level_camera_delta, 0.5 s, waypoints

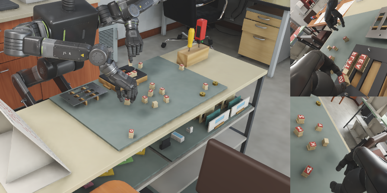R -41 719 1150, 1 100 1, 99 -1 -15, 15, tips 15 26 124, 15 68 126, 6 44 74, -10 41 66, -22 40 60. L -38 682 1450, 3 99 -10, -20 11 97, 5, tips 15 -32 124, 16 -60 125, 6 -44 63, -10 -43 56, -22 -41 51. Base. Camera 793, 2 52 85, 100 -4 0

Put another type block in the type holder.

R512508411499597501500t500500500i500499499m500500500r500500500l500500500 L474508477496437499495t503484495i502515495m500499499r500499499l500499500
